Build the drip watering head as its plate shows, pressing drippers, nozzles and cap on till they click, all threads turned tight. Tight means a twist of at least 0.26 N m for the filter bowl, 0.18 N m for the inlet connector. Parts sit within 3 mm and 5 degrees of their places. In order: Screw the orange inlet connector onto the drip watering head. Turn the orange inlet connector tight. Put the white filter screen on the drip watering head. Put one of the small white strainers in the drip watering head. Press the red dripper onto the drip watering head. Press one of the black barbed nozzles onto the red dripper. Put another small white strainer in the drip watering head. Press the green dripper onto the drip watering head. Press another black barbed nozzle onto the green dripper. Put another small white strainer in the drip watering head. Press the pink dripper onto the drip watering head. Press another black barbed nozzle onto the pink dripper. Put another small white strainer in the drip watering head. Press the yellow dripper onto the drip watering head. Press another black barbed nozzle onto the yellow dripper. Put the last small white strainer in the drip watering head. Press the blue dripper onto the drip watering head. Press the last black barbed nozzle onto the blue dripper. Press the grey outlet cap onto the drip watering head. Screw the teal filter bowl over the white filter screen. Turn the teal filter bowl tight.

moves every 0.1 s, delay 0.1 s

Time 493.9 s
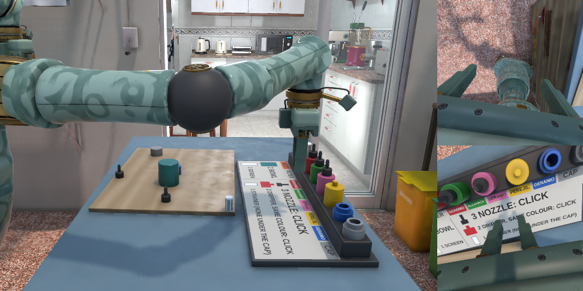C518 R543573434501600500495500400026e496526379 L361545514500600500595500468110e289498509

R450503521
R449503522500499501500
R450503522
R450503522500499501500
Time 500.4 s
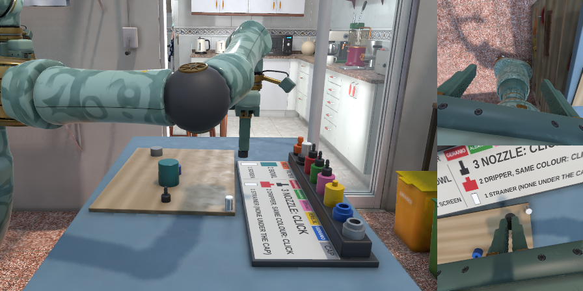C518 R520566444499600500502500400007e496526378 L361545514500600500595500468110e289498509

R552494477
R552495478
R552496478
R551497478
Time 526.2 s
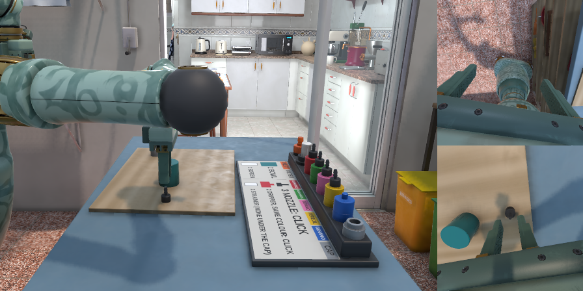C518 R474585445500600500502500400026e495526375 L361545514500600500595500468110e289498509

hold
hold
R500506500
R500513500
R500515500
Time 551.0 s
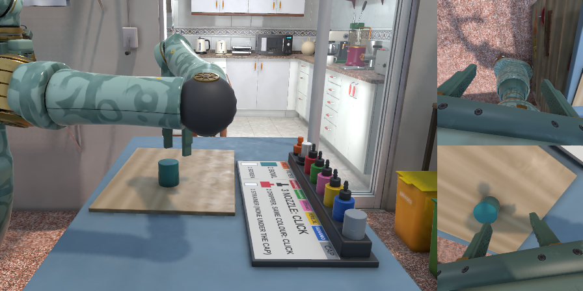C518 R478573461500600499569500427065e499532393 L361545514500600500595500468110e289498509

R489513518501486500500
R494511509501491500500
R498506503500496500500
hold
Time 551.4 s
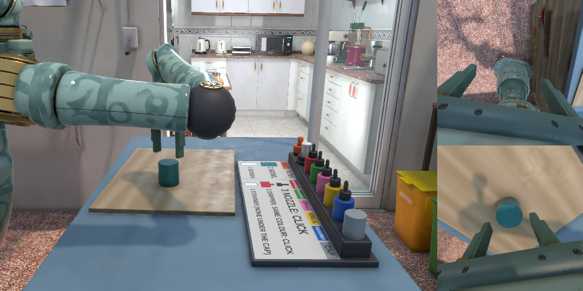C518 R473579470500600500582500443065e499536404 L361545514500600500595500468110e289498509

hold
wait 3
R500500499
hold
hold
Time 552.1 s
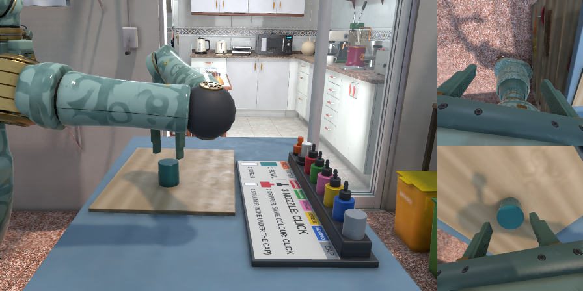C518 R473579470500600500583500444065e499536404 L361545514500600500595500468110e289498509

hold
R500507499
R500516499
R500520499
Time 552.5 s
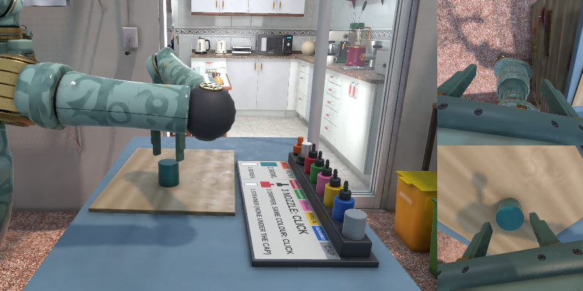C518 R473581470500600500583500444065e499536404 L361545514500600500595500468110e289498509

R500519499500500500495
R500515499
R500510500
hold
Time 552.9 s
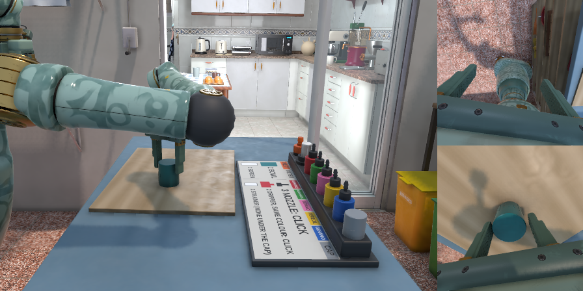C518 R473589470500600499583500444060e499539403 L361545514500600500595500468110e289498509

R499501500
R499500499501500500486
hold
hold
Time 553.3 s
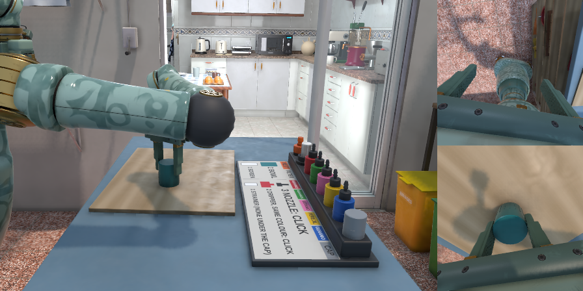C518 R473590470500600500583500444049e499539403 L361545514500600500595500468110e289498509

hold
R501491499500500500496
R502481498
R508473494
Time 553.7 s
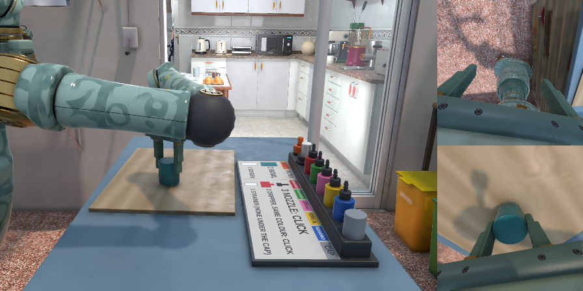C518 R473587470500600500583500444049e499538402 L361545514500600500595500468110e289498509

R515470490
R524471484
R531475478
R536481475
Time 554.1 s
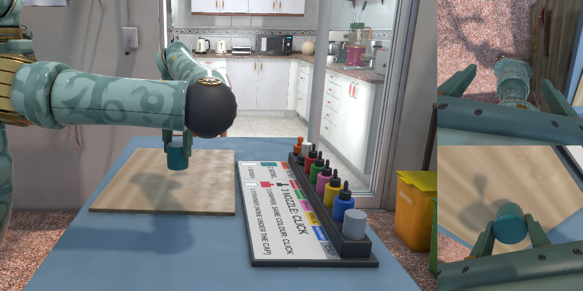C518 R481575465500600501583500444049e499533397 L361545514500600500595500468110e289498509

R538485474
R538488473
R538490473
R534493476
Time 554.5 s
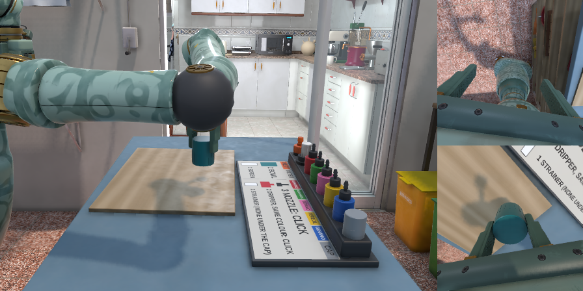C518 R497569454500600501583501444049e498527383 L361545514500600500595500468110e289498509

R529496480
R521500486
R514503490
R507502494
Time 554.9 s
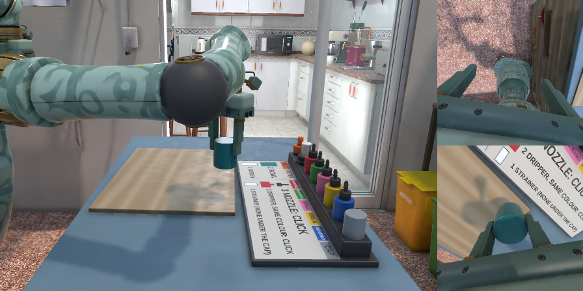C518 R508569446500600500583500444049e495523376 L361545514500600500595500468110e289498509

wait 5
R499500500
hold
hold
hold
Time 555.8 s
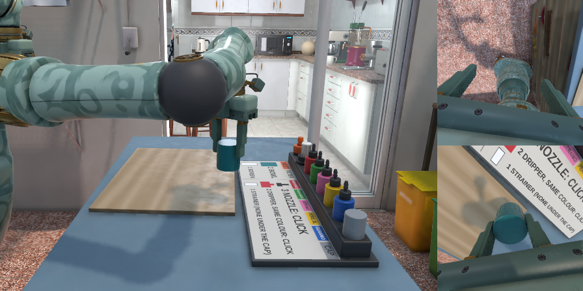C518 R509569445500600500583500444049e495523375 L361545514500600500595500468110e289498509

R500499500
B502501500
B505502500
B507503500
B510503500
B512504500
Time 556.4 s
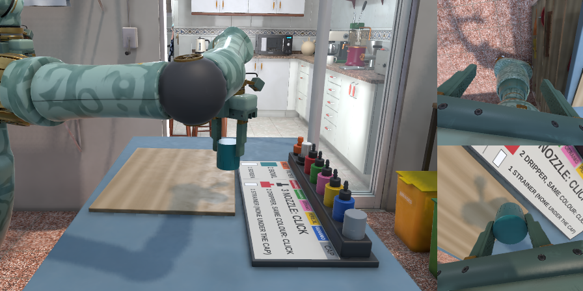C518 R509569447500600500583500444049e495523377 L360545515500600500595500468110e289498511

B514505500
B516506500
B518507500
B520507500
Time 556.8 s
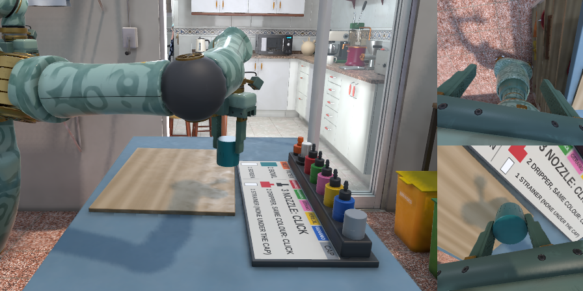C518 R509569453500600500583500444049e495523383 L360545522500600500595500468110e289498517

B522508500
B524509500
B525509500
B526509500
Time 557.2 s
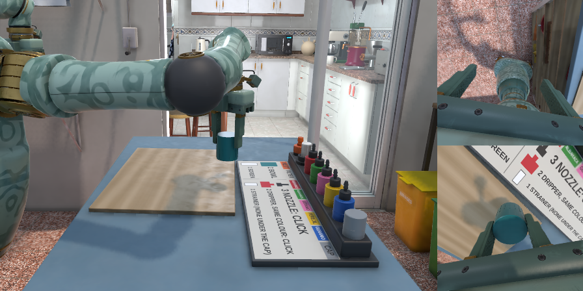C518 R509569463500600500583500444049e494523393 L360545531500600500595500468110e288498527

B527510500
B528511500
B529511500
B529511500
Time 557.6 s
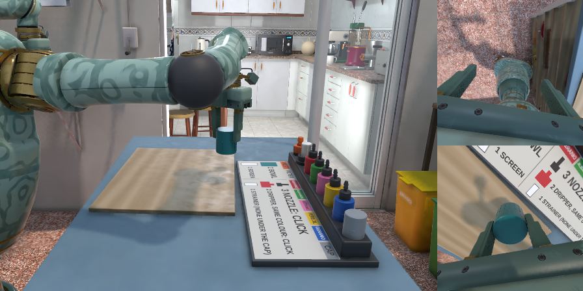C518 R508569475500600500583500444049e494523405 L360545544500600500595500468110e288498539

B529510500
B529510500
B530511500
B529511500
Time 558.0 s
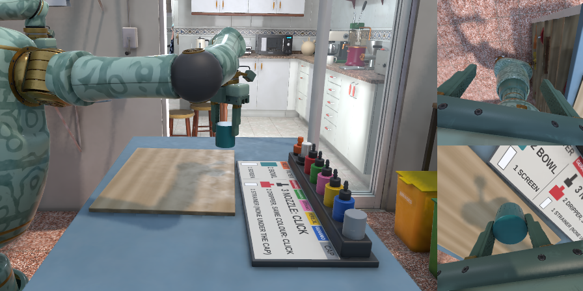C518 R508569489500600500583500444049e493523418 L359545557500600500595500468110e287498552

B529511500
B528510500
B527510499
B525509500
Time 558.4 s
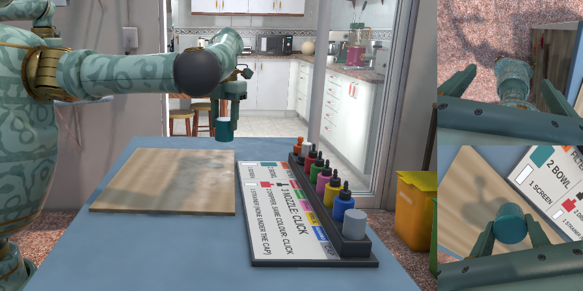C518 R507569502500600500583500444049e493523431 L359545570500600500595500468110e287498565

B524509500
B523508500
B521508500
B519507500
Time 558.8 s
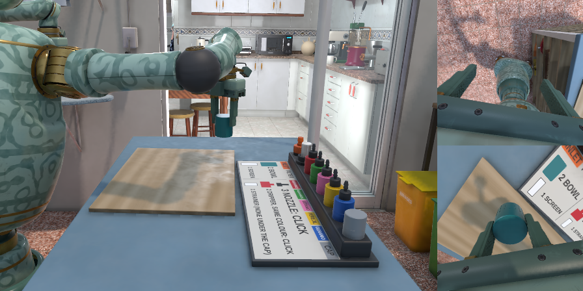C518 R507569513500600500583500444049e493523442 L358545581500600500595500468110e287498576

B517506500
B515505500
B513505500
B510504500
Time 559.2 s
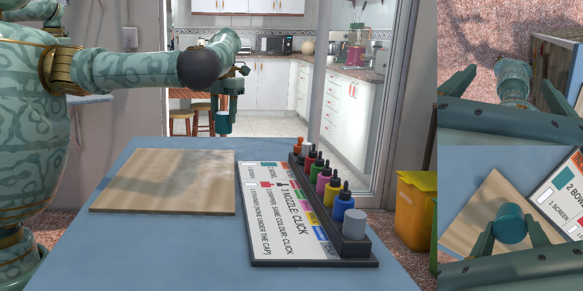C518 R507569521500600500583500444049e492523450 L358545589500600500595500468110e286498584

B508503500
B506502500
hold
hold
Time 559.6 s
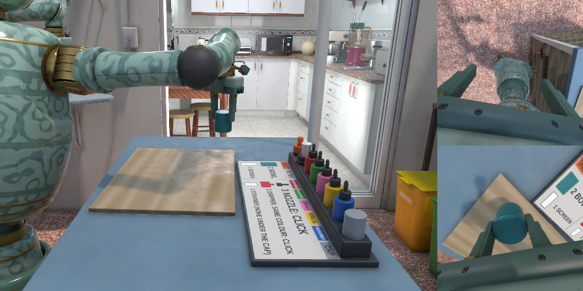C518 R507569525500600500583500444049e492523454 L358545593500600500595500468110e286498588

hold
hold
hold
R504499497500496500500
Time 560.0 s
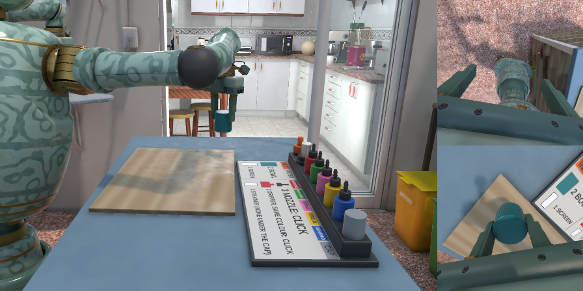C518 R507569525500600500583500444049e492523454 L358545593500600500595500468110e286498588

R509497493500492500500
R514496490500487500500
R517495488500483500500
R520495486500482499500
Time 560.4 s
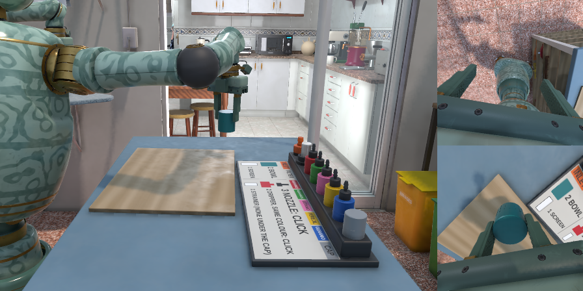C518 R510568522500600500588500453049e492522453 L358545593500600500595500468110e286498588

R522495484500482499500
R523494483500481499500
R523494484500481500500
R523494484500482500500
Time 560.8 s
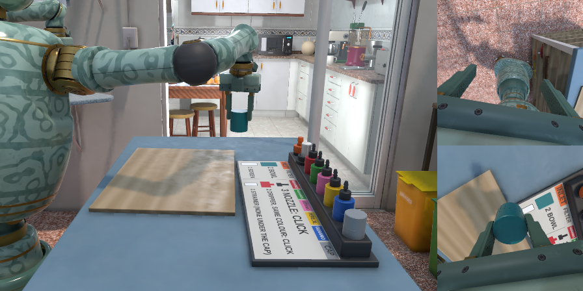C518 R519566516500600500598500479049e490520450 L358545593500600500595500468110e286498588

R522495484500482499500
R522494484500481499500
R523494484500481500500
R523495484500481500500e501501502
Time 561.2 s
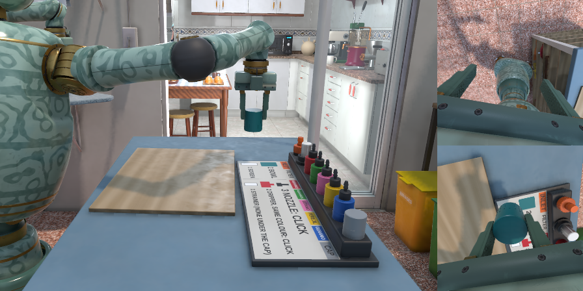C518 R529564509500600500600500506049e490518449 L358545593500600500595500468110e286498588

R523495484500481499500
R523494484500481499500
R522494484500482499500
R523495485500482499500
